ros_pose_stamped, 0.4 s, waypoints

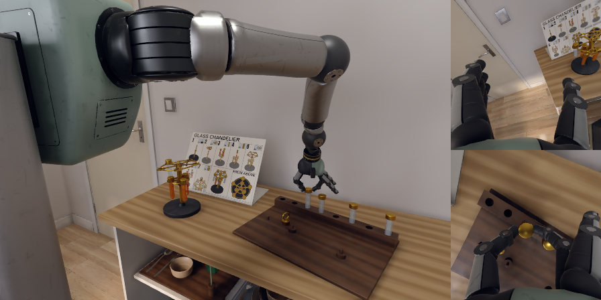R 647 -482 923, 35 3 -94, 15 -99 3, 22, tips 0 -20 145, 23 95 136, 0 19 146, -23 95 136. L 425 410 1217, 89 -24 -38, -40 -81 -44, 126, tips 0 76 145, 23 -74 147, 0 -74 147, -23 -74 147. Base. Camera -352 -468 1345, 92 29 -26, 29 -96 -3
right_pose: {position: {x: 0.6472, y: -0.4822, z: 0.9232}, orientation: {x: -0.981, y: -0.074, z: -0.178, w: 0.000}}
right_gripper: {position: 0.0220}
right_thumb: {thumb_x: 0.0000, thumb_y: -0.0205, thumb_z: 0.1446}
right_index: {index_x: 0.0230, index_y: 0.0949, index_z: 0.1358}
right_middle: {middle_x: 0.0000, middle_y: 0.0192, middle_z: 0.1460}
right_ring: {ring_x: -0.0230, ring_y: 0.0946, ring_z: 0.1360}
left_pose: {position: {x: 0.4247, y: 0.4102, z: 1.2175}, orientation: {x: -0.774, y: 0.304, z: -0.552, w: 0.064}}
left_gripper: {position: 0.1261}
left_thumb: {thumb_x: 0.0000, thumb_y: 0.0757, thumb_z: 0.1449}
left_index: {index_x: 0.0230, index_y: -0.0741, index_z: 0.1465}
left_middle: {middle_x: 0.0000, middle_y: -0.0741, middle_z: 0.1465}
left_ring: {ring_x: -0.0230, ring_y: -0.0741, ring_z: 0.1465}
base: {forward: 0.0000, left: 0.0000, turn_left: 0.000}

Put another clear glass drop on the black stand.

right_pose: {position: {x: 0.6439, y: -0.4510, z: 0.9789}, orientation: {x: -0.979, y: -0.103, z: -0.178, w: 0.006}}
right_gripper: {position: 0.0069}
right_thumb: {thumb_x: 0.0000, thumb_y: -0.0116, thumb_z: 0.1413}
right_index: {index_x: 0.0230, index_y: 0.0895, index_z: 0.1400}
right_middle: {middle_x: 0.0000, middle_y: 0.0055, middle_z: 0.1411}
right_ring: {ring_x: -0.0230, ring_y: 0.0857, ring_z: 0.1417}
left_pose: {position: {x: 0.4241, y: 0.4103, z: 1.2176}, orientation: {x: -0.774, y: 0.304, z: -0.552, w: 0.064}}
base: {forward: 0.0001, left: -0.0001, turn_left: 0.000}
